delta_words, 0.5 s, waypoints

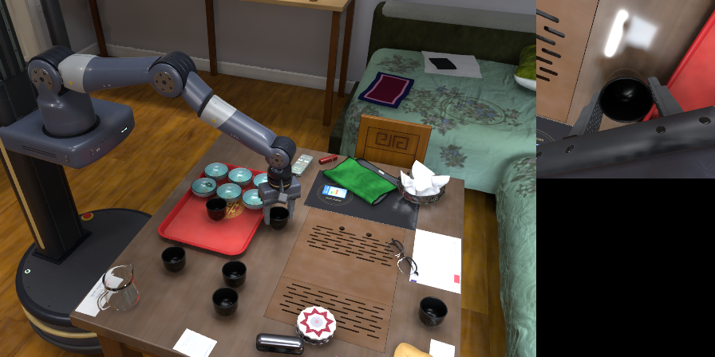R 35 891 998, -1 100 0, -94 -1 -35, 61. Base. Camera 930, 0 60 80, 100 -1 0

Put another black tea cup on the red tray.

R left 32 up 62 away 2 tipaway 0 close 7 B500500500
